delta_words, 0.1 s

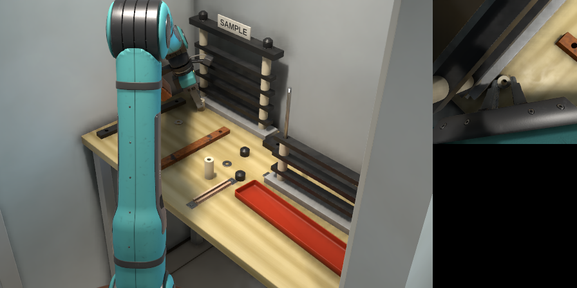R -52 914 1546, 35 93 5, 14 0 -99, 24. Camera 945, 0 57 82, 100 0 0

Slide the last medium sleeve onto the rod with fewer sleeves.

R right 1 up 8 near 3 tipaway 0 close 23
